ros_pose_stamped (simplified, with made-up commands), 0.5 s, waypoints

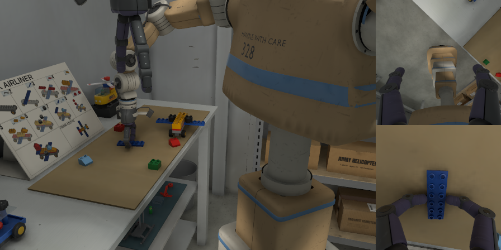R 271 -511 804, 0 0 -100, 47 88 0, 30, tips 0 -27 129, 0 20 130. L 407 46 1195, 0 0 -100, 0 -100 0, 126, tips 0 75 146, 0 -74 147. Base. Camera 564 601 1326, -39 -84 -36, -91 42 0
right_pose: {position: {x: 0.2714, y: -0.5115, z: 0.8038}, orientation: {x: 0.242, y: 0.970, z: 0.000, w: 0.002}}
right_gripper: {position: 0.0303}
right_thumb: {thumb_x: 0.0000, thumb_y: -0.0271, thumb_z: 0.1294}
right_index: {index_x: 0.0000, index_y: 0.0197, index_z: 0.1301}
left_pose: {position: {x: 0.4071, y: 0.0455, z: 1.1955}, orientation: {x: -1.000, y: 0.001, z: 0.001, w: 0.001}}
left_gripper: {position: 0.1261}
left_thumb: {thumb_x: 0.0000, thumb_y: 0.0746, thumb_z: 0.1460}
left_index: {index_x: 0.0000, index_y: -0.0741, index_z: 0.1465}
base: {forward: 0.0000, left: 0.0000, turn_left: 0.000}

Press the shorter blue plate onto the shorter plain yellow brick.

right_pose: {position: {x: 0.2706, y: -0.5120, z: 0.8079}, orientation: {x: 0.248, y: 0.969, z: 0.001, w: 0.002}}
right_gripper: {position: 0.0109}
right_thumb: {thumb_x: 0.0000, thumb_y: -0.0175, thumb_z: 0.1267}
right_index: {index_x: 0.0000, index_y: 0.0082, index_z: 0.1254}
left_pose: {position: {x: 0.4072, y: 0.0456, z: 1.1953}, orientation: {x: -1.000, y: 0.001, z: 0.000, w: 0.001}}
base: {forward: 0.0004, left: 0.0003, turn_left: 0.000}
